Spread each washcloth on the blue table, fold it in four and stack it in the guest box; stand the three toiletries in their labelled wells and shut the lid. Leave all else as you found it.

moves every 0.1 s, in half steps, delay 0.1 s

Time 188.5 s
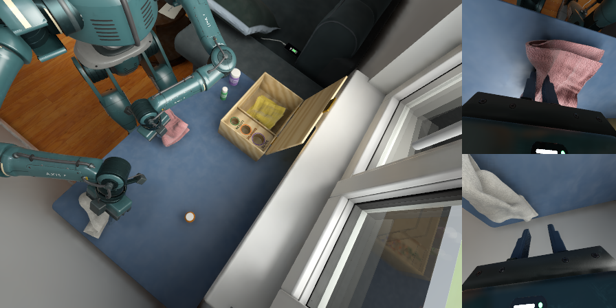C570 R436682252468585458580500440036e380625285 L465705334509599511560486579012e519644376

R500500500 L511456514e525472506
L513452516
L515452516
L517454515501502502500
L517454515501506502500
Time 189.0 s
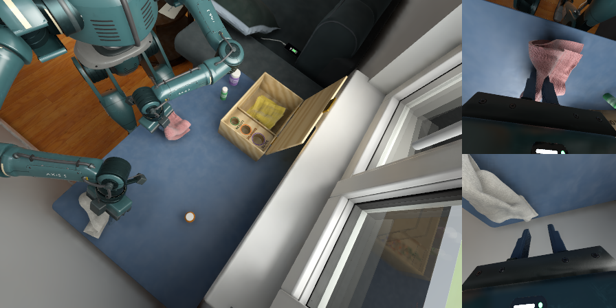C570 R436682252468585458580500440036e380625285 L469694338509599511560486579012e525638378

L518456513501514502500
L520454512500520503500
L523454512500524503500e530458515
L526454513501528504500e528442513
L527456511501532504500
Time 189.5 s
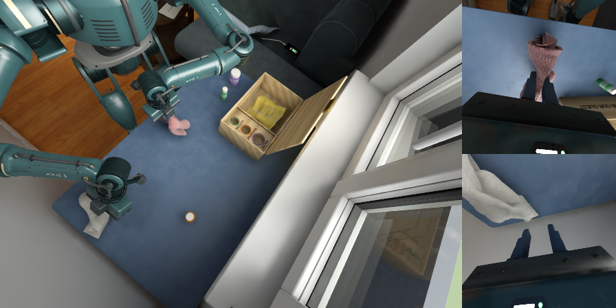C570 R436682252468585458580500440036e380625285 L475681341508599509573488568012e532628381

L527456511499534506500
L527458511499536506500
L529460510499536506500
L530462512499536506500
L530464512501534504500
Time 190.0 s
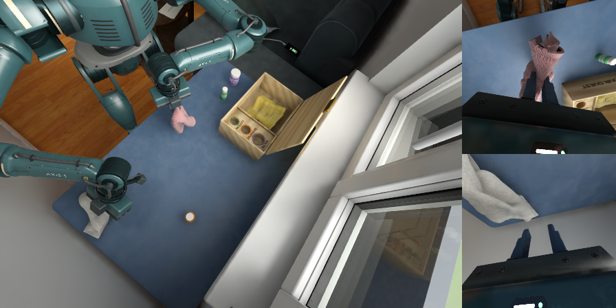C570 R436682252468585458580500440036e380625285 L482670344505600506591493542012e540622388

L530468512500532503500e523468528
Re500500500 L531470513500532503500e522456531
L534470514500532503500e522466534
L533468512500534503500
L534470511500534503500
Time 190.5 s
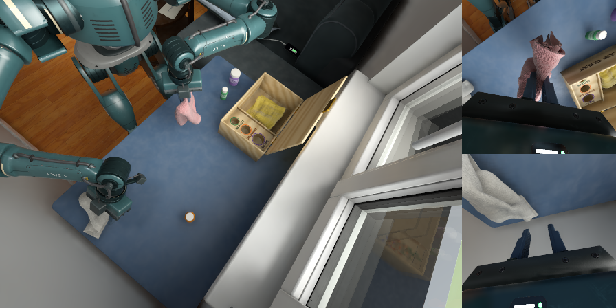C570 R436682252468585458580500440036e380625285 L491661348504600504599496513012e545614396

L536470512500534503500
L537472514501536502500
L538472513498536501500e514474537
L539474510498536501500e514466540
L537474511500538503500e514476540
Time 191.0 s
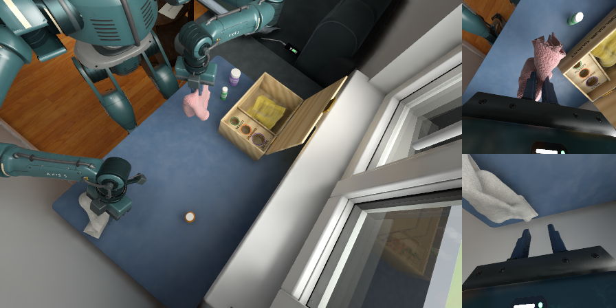C570 R436682252468585458580500440036e380626285 L501653351503600502598498481011e550609406

L540476511500538503500e513494536
L540480511500536503500e512500534
L540484511500536503500
L542486510498538501500
L542490510498538501500
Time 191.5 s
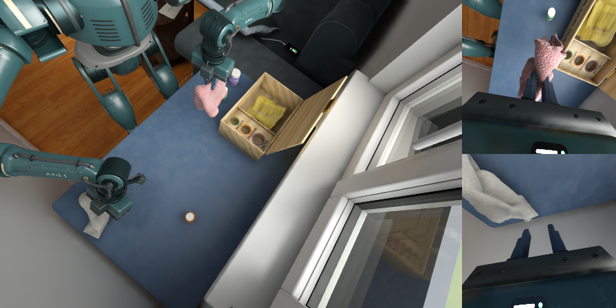C570 R436682252468585458580500440036e380625285 L511648354501600501586500449011e553608416

L542492510500538500500
L542496510500538500500
L543496509500538500500
L548498508500538500500
L549498507500538500500e503492526
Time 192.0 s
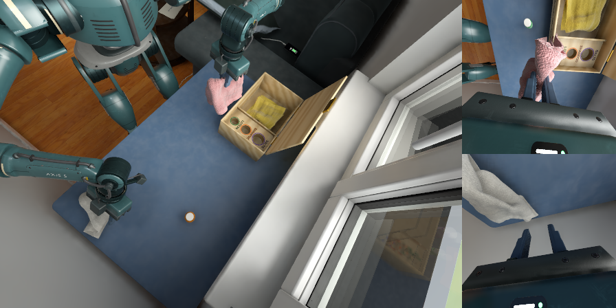C570 R436682252468585458580500440036e380625285 L523646356500600500564500423011e555610423

L549498507500540500500e503486529
L551496505500540500500e502488524
L552498504500540500500
L552498504500540500500
L551500505500540500500
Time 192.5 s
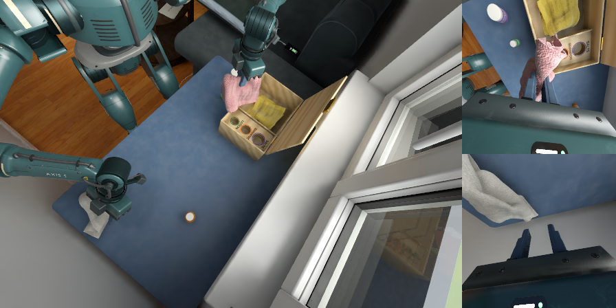C570 R436682252468585458580500440036e380625285 L537645358500600500533500406011e556609429

L549500507502538499500
L548498505502538499500
L547498504500536500500
L544500503500536500500
L541500503499534498500
